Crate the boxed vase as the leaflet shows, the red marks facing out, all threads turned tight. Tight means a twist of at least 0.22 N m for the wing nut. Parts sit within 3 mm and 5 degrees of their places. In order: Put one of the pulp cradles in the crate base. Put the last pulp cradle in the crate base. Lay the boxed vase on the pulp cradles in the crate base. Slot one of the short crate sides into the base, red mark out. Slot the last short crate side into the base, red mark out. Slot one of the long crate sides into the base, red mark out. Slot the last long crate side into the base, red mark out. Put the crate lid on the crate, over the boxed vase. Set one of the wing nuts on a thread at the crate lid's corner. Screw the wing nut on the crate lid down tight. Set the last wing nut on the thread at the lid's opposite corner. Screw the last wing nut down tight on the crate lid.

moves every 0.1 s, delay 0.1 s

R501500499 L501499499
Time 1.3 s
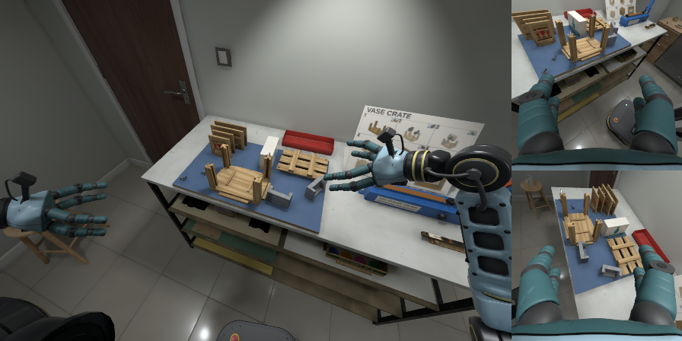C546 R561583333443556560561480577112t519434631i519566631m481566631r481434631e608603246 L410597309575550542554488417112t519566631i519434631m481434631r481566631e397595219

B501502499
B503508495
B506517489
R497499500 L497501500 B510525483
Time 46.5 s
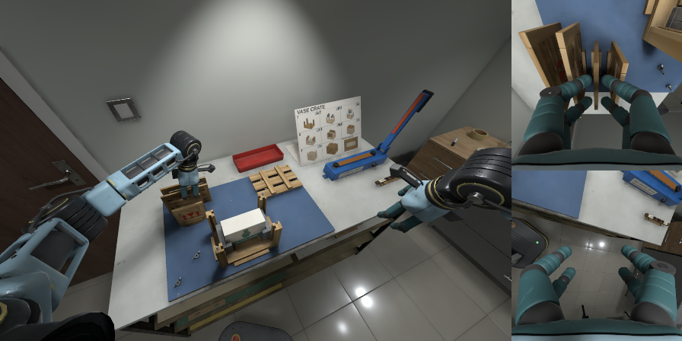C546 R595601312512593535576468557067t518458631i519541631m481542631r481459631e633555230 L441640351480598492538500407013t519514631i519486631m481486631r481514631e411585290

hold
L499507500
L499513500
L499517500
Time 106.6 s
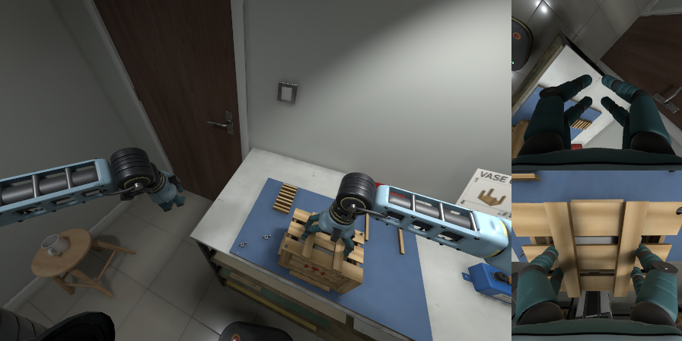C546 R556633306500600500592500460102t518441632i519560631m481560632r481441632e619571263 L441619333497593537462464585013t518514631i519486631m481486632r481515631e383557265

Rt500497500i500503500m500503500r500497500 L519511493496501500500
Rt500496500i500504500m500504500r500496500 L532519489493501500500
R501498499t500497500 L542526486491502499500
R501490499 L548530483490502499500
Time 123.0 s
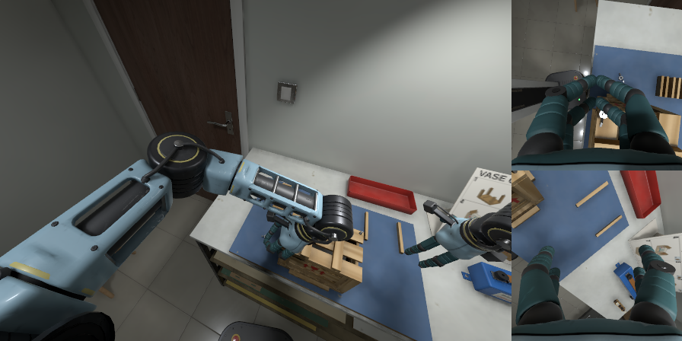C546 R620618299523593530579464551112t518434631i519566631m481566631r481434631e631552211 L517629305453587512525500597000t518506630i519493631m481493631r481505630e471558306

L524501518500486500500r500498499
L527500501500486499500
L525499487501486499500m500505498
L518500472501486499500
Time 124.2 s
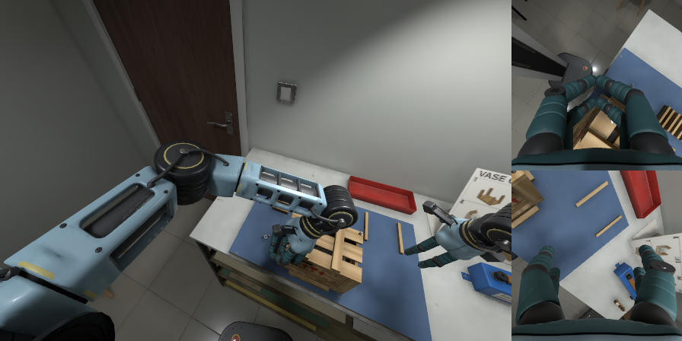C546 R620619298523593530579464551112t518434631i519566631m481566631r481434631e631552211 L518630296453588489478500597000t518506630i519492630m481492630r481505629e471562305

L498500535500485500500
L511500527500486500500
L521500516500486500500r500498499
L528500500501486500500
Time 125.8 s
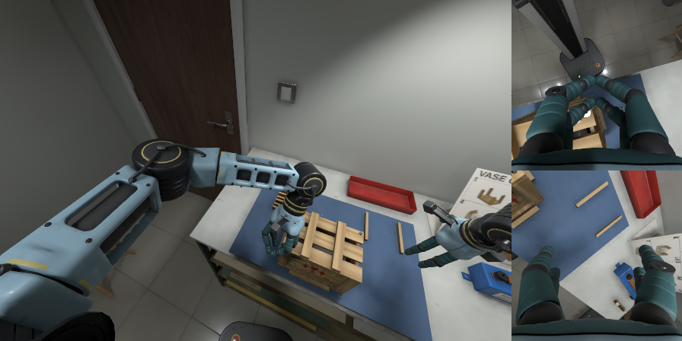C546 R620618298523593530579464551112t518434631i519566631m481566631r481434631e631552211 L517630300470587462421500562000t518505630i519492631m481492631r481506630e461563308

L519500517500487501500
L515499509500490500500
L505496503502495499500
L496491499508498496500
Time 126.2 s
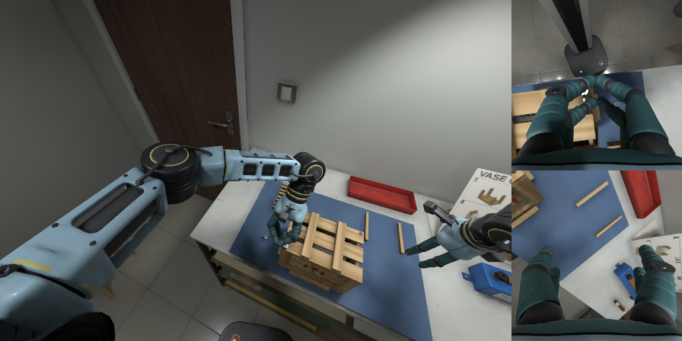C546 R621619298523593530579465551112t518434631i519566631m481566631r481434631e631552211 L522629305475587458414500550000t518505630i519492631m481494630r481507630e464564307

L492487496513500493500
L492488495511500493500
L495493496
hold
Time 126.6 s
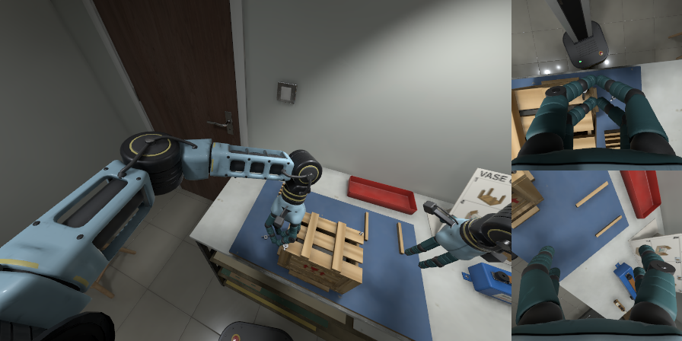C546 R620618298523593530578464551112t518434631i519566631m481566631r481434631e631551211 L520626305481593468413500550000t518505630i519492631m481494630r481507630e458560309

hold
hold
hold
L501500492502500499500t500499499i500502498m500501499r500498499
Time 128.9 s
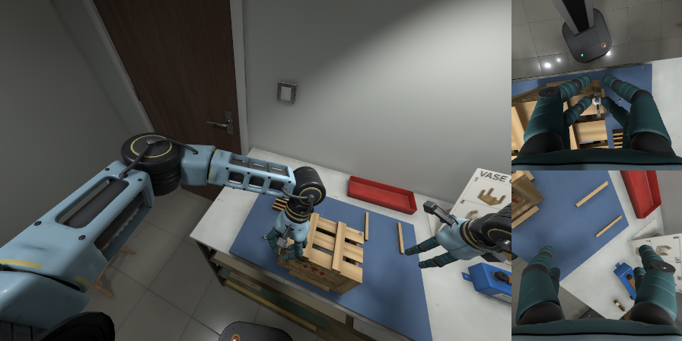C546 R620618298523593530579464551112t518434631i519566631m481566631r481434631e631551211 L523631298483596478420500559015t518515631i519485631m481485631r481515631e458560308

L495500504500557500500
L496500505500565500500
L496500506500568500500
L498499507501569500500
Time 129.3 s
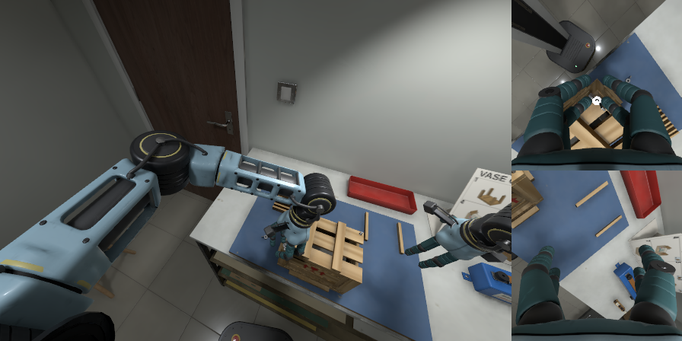C546 R620619298523593530579464551112t518434631i519566631m481566631r481434631e631552211 L522631300474596491468500595015t518515631i519485631m481485631r481515631e462559308

L499499507501568500500
L500499506501560500500
L501499505500551500500r500499499
L502499503500545500500m500501500
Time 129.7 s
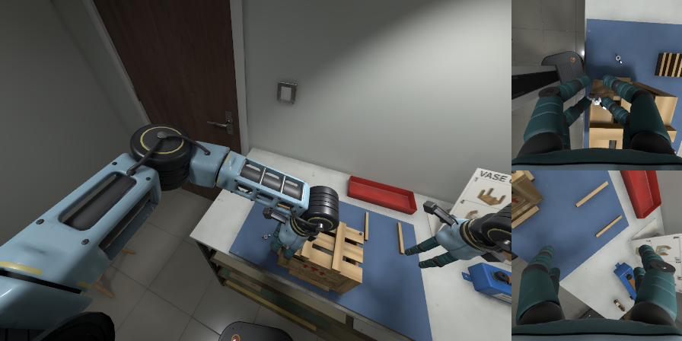C546 R620618298523593530579464551112t518434631i519566631m481566631r481434631e631552211 L522631304475596512542500591015t518515631i519485631m481485631r481515632e464555308

L502499503500542500500
L502499502500541500500
L503499502500541499500
L503499501500541499500
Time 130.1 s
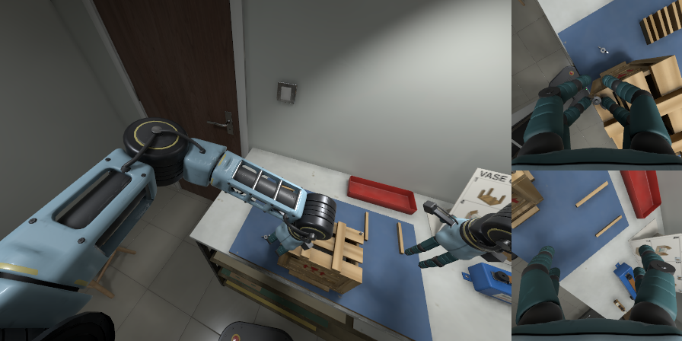C546 R620619298523593530579464551112t518434631i519566631m481566631r481434631e631552211 L523631305484596522581500559015t518515631i519485631m481485631r481516631e462553308

L503500501500541500500
L503500500500541500500m500502499r500498499
L504499500500541500500
L503499499500541499500
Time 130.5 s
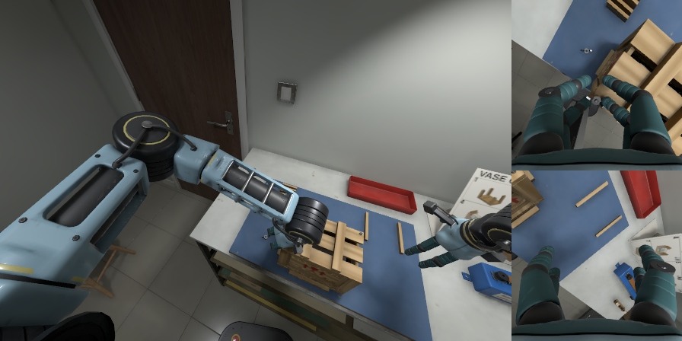C546 R620619298523593530579464551112t518434631i519566631m481566631r481434631e631552211 L526631306498596527600500508015t518515631i519485631m481485631r481515631e458550309

L503499498500541499500
L503499498500541499500
L503499497500541500500
L503499497501541500500m500503500e490493500
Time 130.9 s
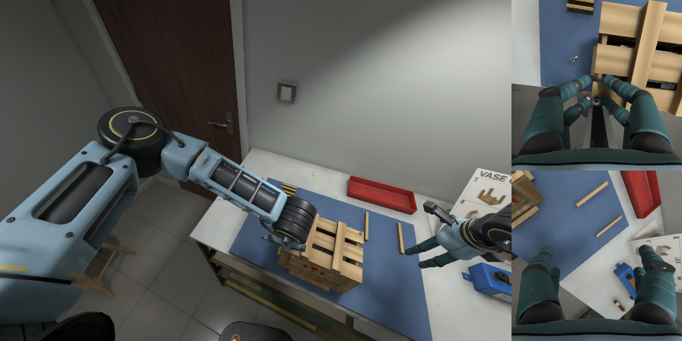C546 R620619298523593530579464551112t518434631i519566631m481566631r481434631e631551211 L527631306511596525592500460015t518515631i519485631m481485631r481516631e453548309

L503499496501541500500r500497500
L503499495500541499500
L502499495500541499500m500503499r500496499
L502499495500541499500
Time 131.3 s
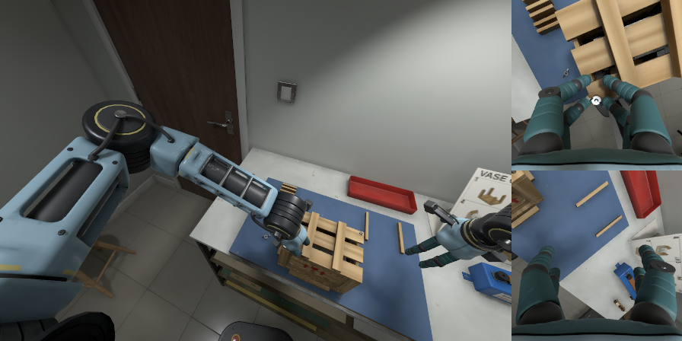C546 R620618298523593530579464551112t518434631i519566631m481566631r481434631e631551211 L529631305520596518567500426015t518515631i519485631m481484632r481516632e450546309

L501500495500540500500
L501499496500533500500
L499499499500499500500
Lm500505498r500495498
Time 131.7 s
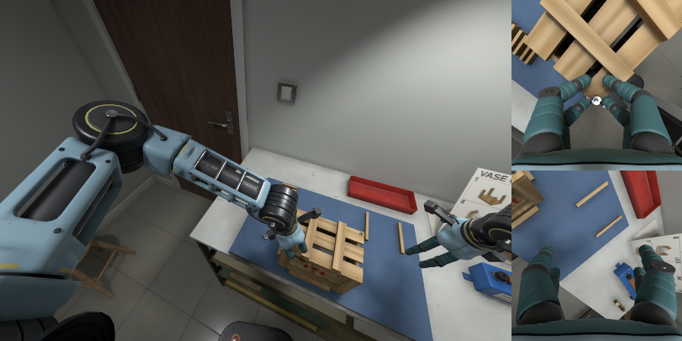C546 R621618298523593530579464551112t518434631i519566631m481566631r481434631e631551210 L530631303526596509533500406015t518515631i519485631m481484632r481516632e447546309

hold
Lr500495498
hold
hold
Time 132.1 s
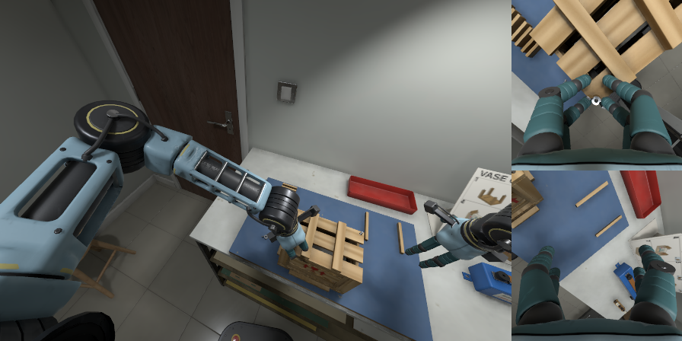C546 R620618298523593530579464551112t518434631i519566631m481566631r481434631e631551210 L530631304525596512544500410015t518515631i519485631m481485631r481515631e447546309

L499499498500504500500
L499499498501509500500r500496499
L500499498501513500500
L500499497501514500500m500505499
L500499498500512499500
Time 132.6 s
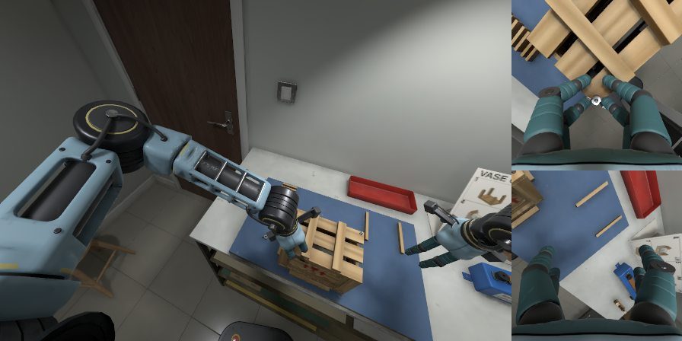C546 R620618298523593530579464551112t518434631i519566631m481566631r481434631e631551210 L530631303525596510536500407015t518515631i519485631m481484631r481515631e447546309

hold
Lm500507498
L499500499500501500500
hold
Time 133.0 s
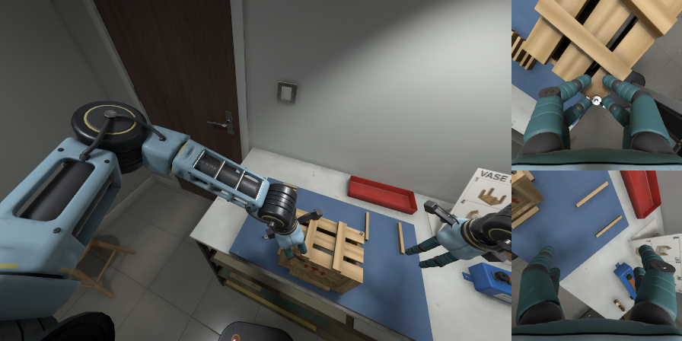C546 R621618298523593530579464551112t518434631i519566631m481566631r481434631e631551210 L530631303527596508527500404015t518515631i519485631m481484631r481516632e446546309

hold
L500499498500508500500m500507498r500494498
L500499497500516500500
L500499496500521500500
L500499496501522499500
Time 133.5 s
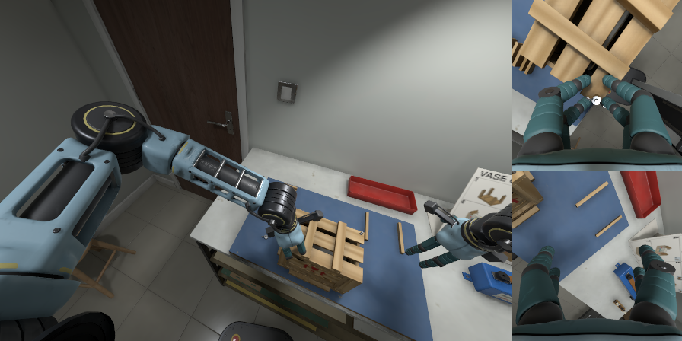C546 R621618298523593530579464551112t518434631i519566631m481566631r481434631e631551210 L530631302527596504514500401015t518515631i519485631m481484631r481516632e446547309

L500499497501516499500m500508498
Lm500508497r500493497
L499500498500504500500
hold
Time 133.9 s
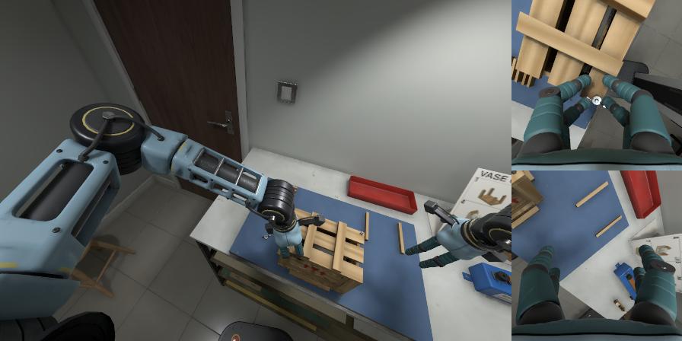C546 R621618298523593530579464551112t518434631i519566631m481566631r481434631e631551210 L530631302528596501501500400015t518515631i519485631m481485631r481516632e445547309

Lr500492497
hold
R498492499t500512500i500488500m500488500r500512500 L499499499500492500500t500502500i500498500m500505498r500495497
R498480499 L499499501500475500500
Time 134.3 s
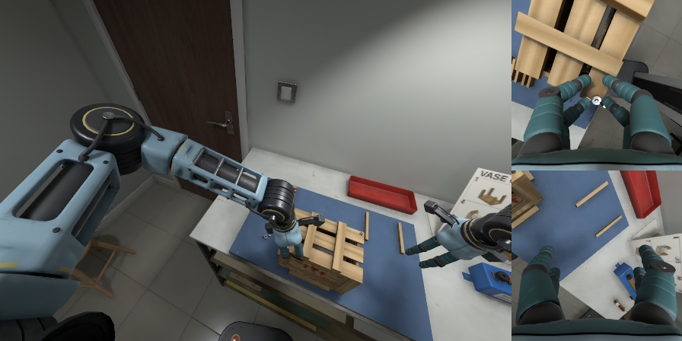C546 R621618298523593530579464551112t518434631i519566631m481566631r481434631e631551210 L530631302528596501502500400015t518515631i519485631m481484631r481516631e445547309

R498465499t500511500i500489500m500489500 L499494502500469500500r500496497
R498450499t500510499i500490499m500490499r500509499 L498484501500477499500m500504498
R497440499t500510499i500489499m500489499r500510499 L489477503501489500500r500499499e492482497
R496434499500499500500t500511500i500489500m500489500r500511500 L473475508503496502500m500501499r500502501e475479496
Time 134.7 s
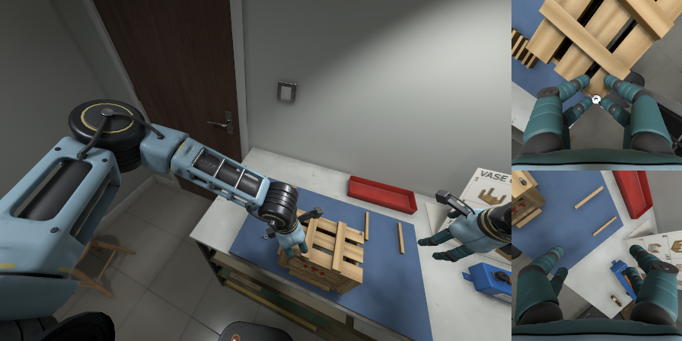C546 R620606298523593530579464551085t518449631i519551631m481551631r481448631e630551209 L530628303527596509531500405018t518517631i519483631m481487630r481513629e446546309

R493432500499498500500t500512500i500488500m500488500r500511500 L456479515504498504500m500496501r500504502e463480493
R491432502499497500500t500512500i500487500m500488500r500512500 L444485519505498505500m500495502r500505502e454484490
R482438504498495501500t500512500i500488500m500488500r500511500 L438490521506498506500e450487487
R471450507497491502500t500512500i500488500m500488500r500512500 L436493521506498506500m500497501r500502501e450488483
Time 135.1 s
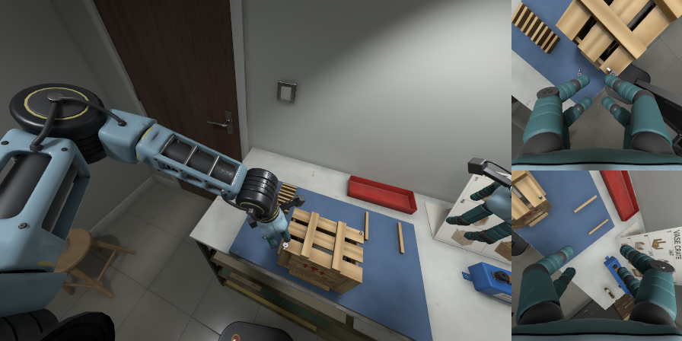C546 R618583299522593530577465553058t518464631i519538631m481538631r481461631e631551212 L515621308523596514533506406018t518517631i519483631m481485630r481516630e435539307

R458471510496486502500t500512500i500488500m500488500r500512500 L436495520506498506500
R448495512495483502500t500512500i500488500m500488500r500512500 L436497520506498506500
R441512514495481502500t500511500i500488500m500488500r500512500 L435497520506498506500
R438521514494480503500t500505500i500495500m500494500r500512500 L435498521506498507500
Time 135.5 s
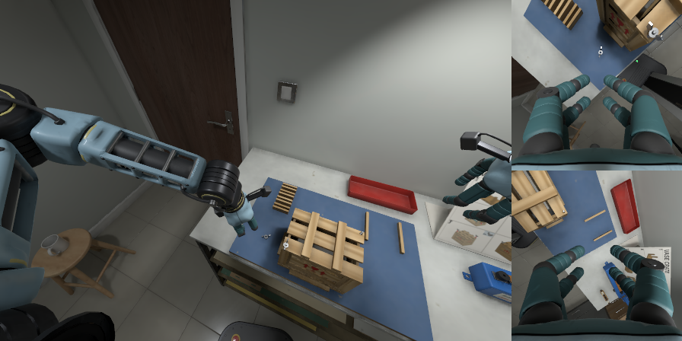C546 R604574302515595528569469566030t518478631i519525631m481525631r481474631e633551224 L494619315516596521535515408018t518517631i519483631m481483631r481518631e417536300

R437523515494479503500t500504500i500495500m500494500r500506500e494504547 L435498521506497507500e451513468
R437523515494479503500i500499500m500498500r500502500 L436498521506497507500e452522465
R438523515494480502500t500506499i500492498m500492498r500506498 L436499521506497507500e455526462
R438523514494480502500t500501500i500497500m500498500r500502500 L435499521506497507500e460527459
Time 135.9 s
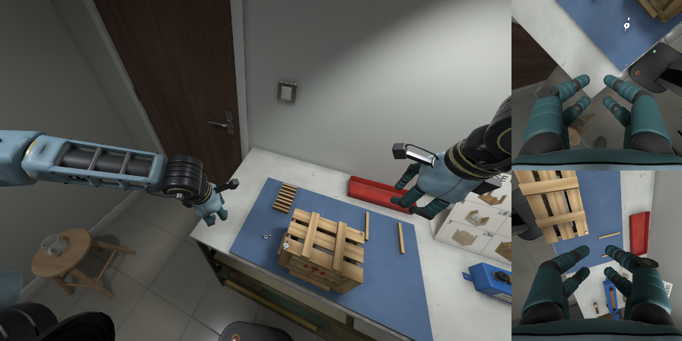C546 R581584308505597523549477584018t518484631i519519631m481518631r481482631e630553245 L470618324508595529537524410018t518517631i519483631m481482631r481518631e396542285

R438523514494480501500 L436499521506497507500e465525458
R438523515494479501500 L438498520506498506500
R438523515494479501500 L445498517505498506500
R438523515494479500500 L453499514504498505500
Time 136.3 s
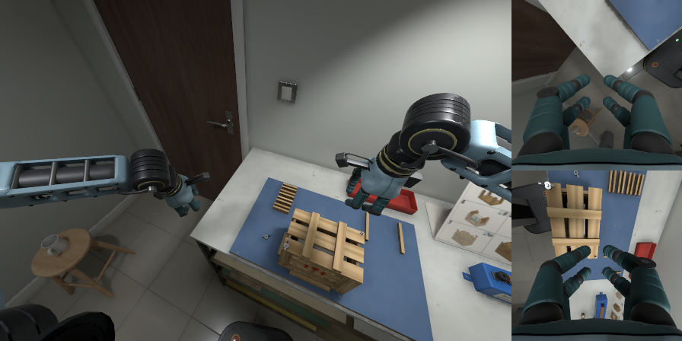C546 R562591313500599517530484594016t518484631i519516631m481516631r481483631e624556259 L452618330502594535537531413018t518517631i519483631m481482631r481518631e388549274

R439524515494480500500 L466499510503498504500
R439524515494480500500
R439524515495480499500 L493499501
R439523515495480499500
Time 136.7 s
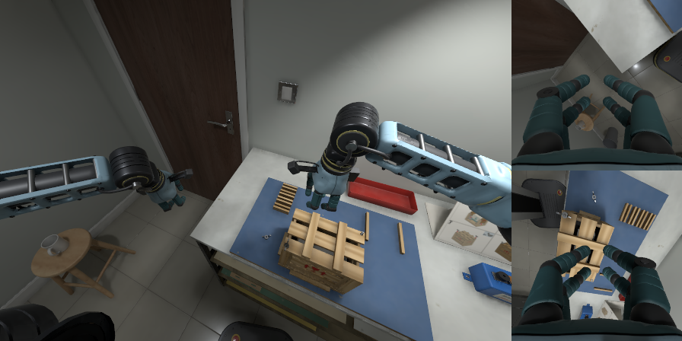C546 R538600318498600507503493600016t518484631i519516631m481517631r481483631e606560280 L441618333498593537538535414018t518517631i519483631m481482631r481518631e384552265

R443528514496481499500
R449536512496483499500
R461546509497486499500
R474556506498490500500
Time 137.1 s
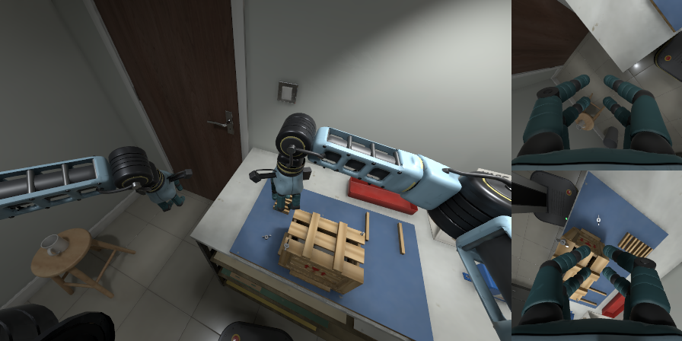C546 R521610322499600501484499599016t518484631i519516631m481517631r481483631e592563287 L441618333498593537538535414018t518517631i519483631m481482631r481518631e384552265

R485562504500494500500
R492566502
R496567501501498500500
R498568500
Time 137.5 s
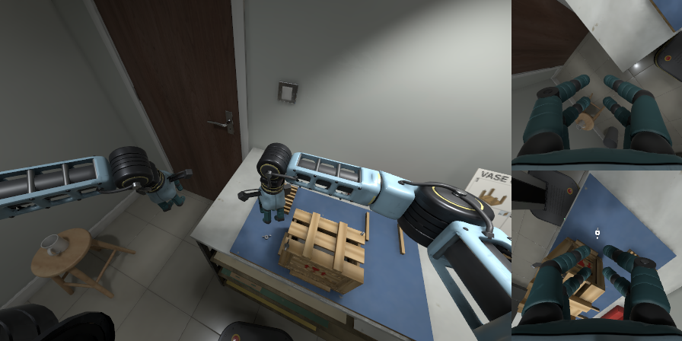C546 R515631324500600500477501597016t518484631i519516631m481517631r481483631e583571289 L441618333498593537538536414018t518517631i519483631m481482631r481518631e384552265

R500565500
R501561500
R502552500
R502542499
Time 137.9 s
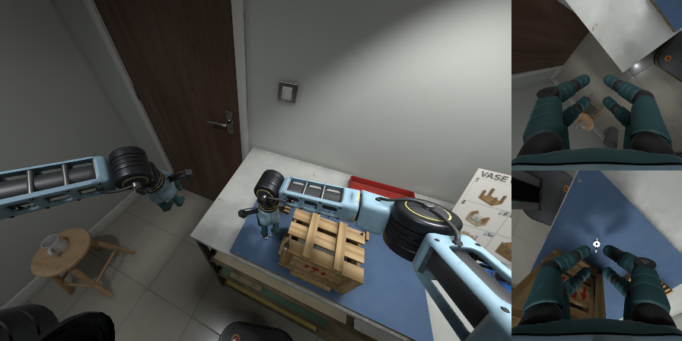C546 R514653324501600499476501597016t518484631i519516631m481517631r481483631e579580287 L441618333498593537538535414018t518517631i519483631m481482631r481518631e384552265

R503529499
R502516500
hold
R501502499
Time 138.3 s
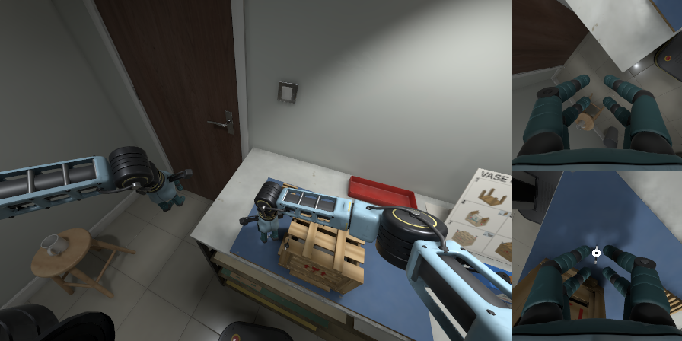C546 R514662324500600500476500597016t518484631i519516631m481517631r481483631e576584285 L441618333498593537538536414018t518517631i519483631m481482631r481518631e384552265

hold
hold
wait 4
R503499499 L502499499
hold
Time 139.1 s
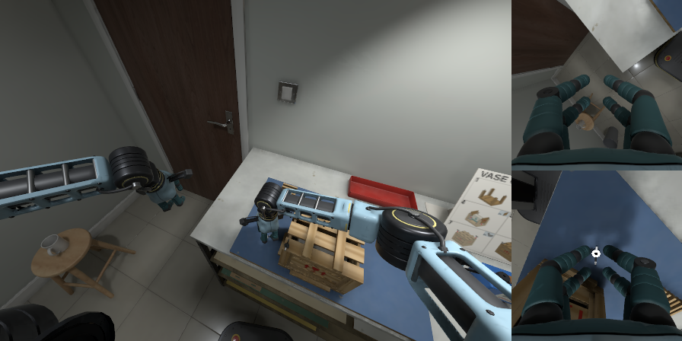C546 R514663324500600500476500597016t518484631i519516631m481517631r481483631e577585285 L441618333498593537538535414018t518517631i519483631m481482631r481518631e384552265

hold
L502499498
hold
hold
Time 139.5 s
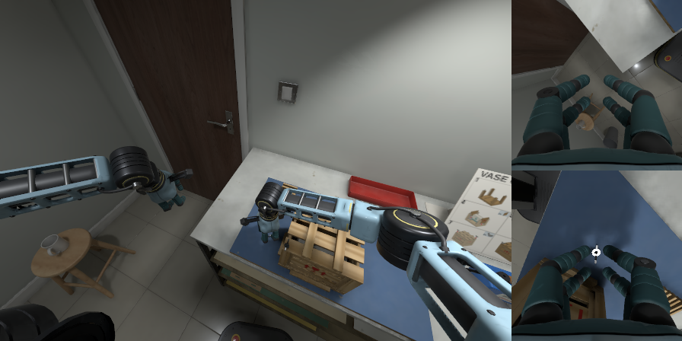C546 R515663324500600500476500597016t518484631i519516631m481517631r481483631e577585285 L441618333498593537538535414018t518517631i519483631m481482631r481518631e384552266

hold
R501507498500503500500
R502515497500506500500
R501519497500506500500
R501518498
